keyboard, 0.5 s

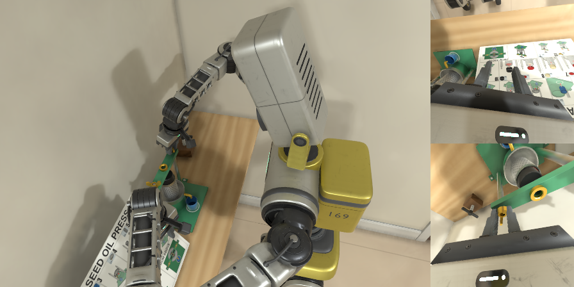R -210 804 725, -23 96 15, -55 0 -84, 19. L -198 807 384, 0 100 0, -57 0 -82, 44. Base. Camera 1049, -5 74 68, 100 7 0

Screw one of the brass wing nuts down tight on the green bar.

R> a2 s1 e40 z15
